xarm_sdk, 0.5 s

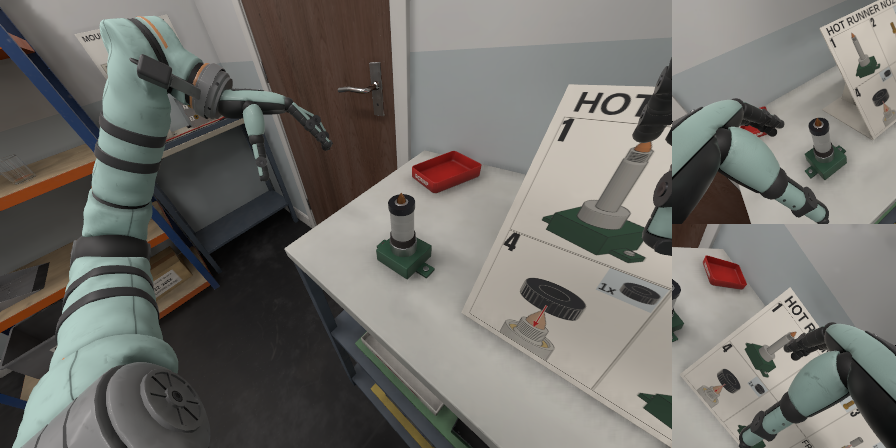R 405 18 283, 0 0 -100, 100 0 0, 81, tips 13 -10 103, 18 89 104, 3 90 105. L 423 335 229, -12 -47 -88, -94 35 -6, 81, tips 13 10 103, 18 -89 104, 3 -90 105. Base. Head 41 27. Camera 225 62 375, 50 58 -64, 62 -76 -20
right.set_servo_cartesian([404.9, 17.8, 283.3, -179.9, 0.1, 90.0])
right.set_gripper_position(850)
right.move_thumb(12.6, -10.3, 103.3)
right.move_index(17.8, 89.0, 104.3)
right.move_middle(3.4, 89.6, 105.3)
left.set_servo_cartesian([422.9, 334.9, 228.6, -176.0, -28.6, -112.1])
left.set_gripper_position(850)
left.move_thumb(12.7, 10.3, 103.3)
left.move_index(17.8, -89.0, 104.3)
left.move_middle(3.5, -89.5, 105.2)
base.move(0.0, 0.0, 0.0)
head.move(40.5, 27.1)

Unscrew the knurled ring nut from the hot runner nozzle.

right.set_servo_cartesian([405.2, 17.8, 283.0, -179.9, 0.0, 90.0])
left.set_servo_cartesian([473.6, 267.9, 210.4, -175.0, -16.4, -130.0])
